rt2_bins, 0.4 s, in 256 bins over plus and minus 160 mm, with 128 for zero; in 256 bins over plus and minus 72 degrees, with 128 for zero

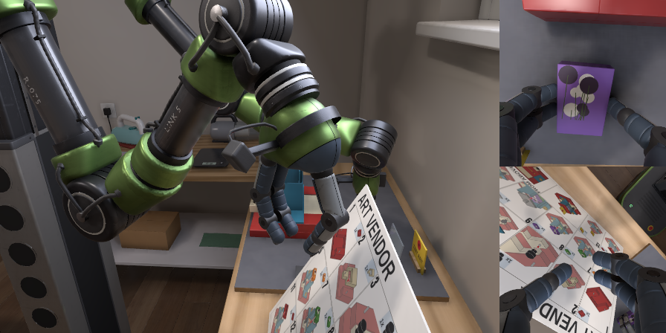R 483 -369 276, 0 0 -100, -75 67 0, 23, tips 0 -21 145, 12 19 146, -12 19 146. L 637 46 35, 0 0 -100, 7 100 0, 49, tips 0 33 145, 12 -33 146, -12 -33 147. Base. Camera 481 -717 506, -13 91 -39, 99 12 -5

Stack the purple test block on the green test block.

0 128 128 128 128 128 128 208 128 128 128 128 128 128 128 128 128 128 129 143 128 128 128 187 128 128 128 128 128 128 128 128 128 128 128 128
